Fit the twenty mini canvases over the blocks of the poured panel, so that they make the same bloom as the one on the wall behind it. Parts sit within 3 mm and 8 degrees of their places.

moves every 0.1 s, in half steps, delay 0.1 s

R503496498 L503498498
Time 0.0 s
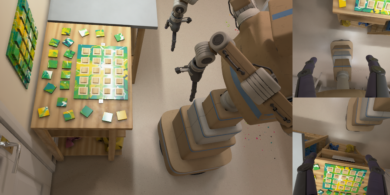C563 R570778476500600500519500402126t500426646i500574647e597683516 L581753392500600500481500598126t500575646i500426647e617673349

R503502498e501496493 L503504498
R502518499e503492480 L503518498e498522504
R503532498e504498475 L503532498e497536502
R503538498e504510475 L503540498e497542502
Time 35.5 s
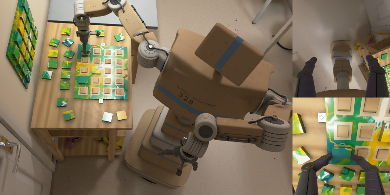C563 R456825483500600500504500400045t500469646i500531646e503727475 L569763309500600500408500538126t500575646i500426647e624684314

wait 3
R502498499
hold
hold
R503498501
hold
hold
R502506499
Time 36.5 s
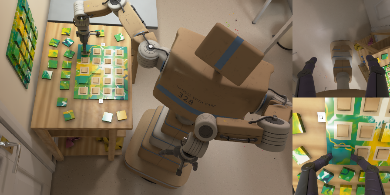C563 R456825483500600500504500400045t500469646i500531646e503727475 L569763309500600500408500538126t500575646i500426647e624684314

R502514499
R502516499
R503514501
R503510501
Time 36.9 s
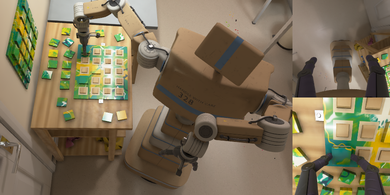C563 R456829483500600500504500400045t500469646i500531646e502730475 L569763309500600500408500538126t500575646i500426647e624684314

R503504501
R503500501
hold
hold
hold
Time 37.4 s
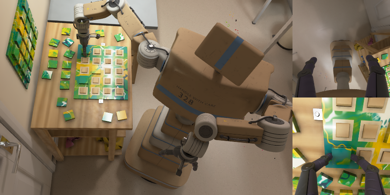C563 R456830483500600500504500400045t500469646i500531647e501731474 L569763309500600500408500538126t500575646i500426647e624684314

Rt500506499i500491499
Rt500499500i500499500
Rt500498500i500502500
Rt500496500i500504500
Rt500495500i500505500
Ri500505500
Rt500498500i500503500
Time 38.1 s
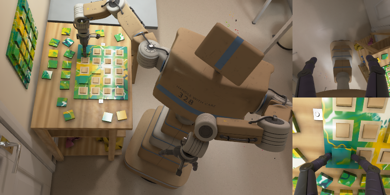C563 R456830483500600500504500400055t500464646i500535647e501730474 L569763309500600500408500538126t500575646i500426647e624684314

Ri500501500
R504488500
R504476500
R499464494500504500500i500499500
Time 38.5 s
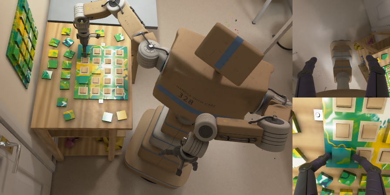C563 R456829483500600500504500400057t500463646i500537647e502730475 L569763309500600500408500538126t500575646i500426647e624684314

R491460480500508500500
R480468456500514500500
R465484430498522501500
R453494409498530501500
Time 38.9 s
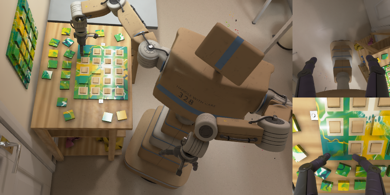C563 R451822474500600500493500400057t500463646i500536647e499727473 L569763309500600500408500538126t500575646i500426647e624684314

R448498401500534500500
R449498398500534500500e433506455
R449496398500534500500e431496443
R451496401500534500500
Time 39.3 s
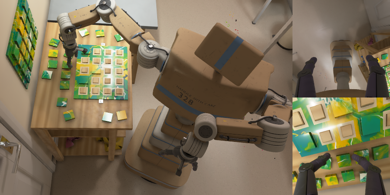C563 R441822455500600500472500404057t500463646i500536647e490729467 L569763309500600500408500538126t500575646i500426647e624684314

R452496403498532501500
R460496421498526501500
R475496448498518501500
R489496472498510501500
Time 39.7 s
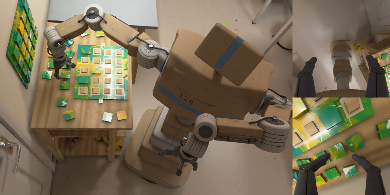C563 R431822435500600500451500413057t500463646i500536647e476729453 L569763309500600500408500538126t500575646i500426647e624684314

hold
hold
hold
hold
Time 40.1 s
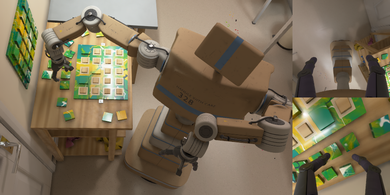C563 R430822434500600500450500414057t500463646i500536647e476730452 L569763309500600500408500538126t500575646i500426647e624684314

hold
B495498500
R503496501 B486494500
B475489500
R502498508500502500500 B466485500
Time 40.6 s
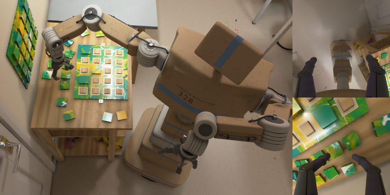C563 R430822437500600500450500414057t500463646i500536647e476730455 L569763312500600501408500538126t500575646i500426647e624684317

B459482500
B453479500
B449477500
B446476500
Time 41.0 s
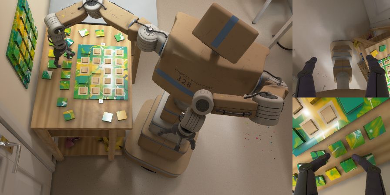C563 R429822461500600500449500414057t500463646i500536647e475730479 L568763336500600500408500538126t500575646i500426647e624683341

B446477500
B450478500
B454480500
B462483500
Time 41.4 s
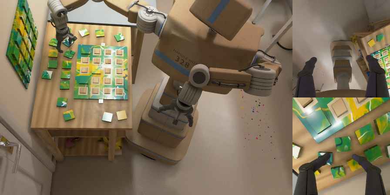C563 R429822485500600500449500414057t500463646i500536647e474730502 L568762360500600500408500538126t500575646i500426647e623684365

B469486500
B479491500
B489495500
hold
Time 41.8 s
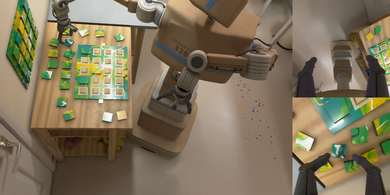C563 R429822495500600500449500414057t500463646i500536647e474730512 L568763371500600500408500538126t500575646i500426647e623684374

hold
hold
hold
hold
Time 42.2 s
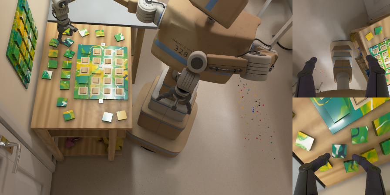C563 R429822495500600500449500414057t500463646i500536647e474730513 L567763370500600500408500538126t500575646i500426647e623684375

hold
hold
R503498501
R503508505
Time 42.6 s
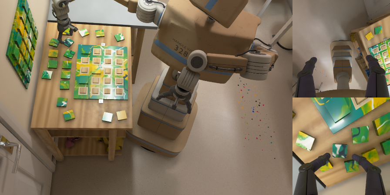C563 R429822495500600500449500414057t500463646i500536647e474730513 L567763370500600500408500538126t500575646i500426647e623684375

R505518509500502500500
R506524510
R503522510498502501500
R503518505
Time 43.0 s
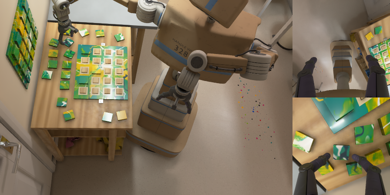C563 R429827497500600500448500414057t500463646i500536647e474730512 L567763370500600500408500538126t500575646i500426647e623684375

R504514502
R503512501
R503510501
R503506501
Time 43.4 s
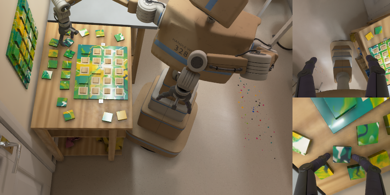C563 R429831497500600499448500415057t500463646i500536647e473731511 L567763370500600500408500538126t500575646i500426647e623684375

R503502501
hold
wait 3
R505496502
hold
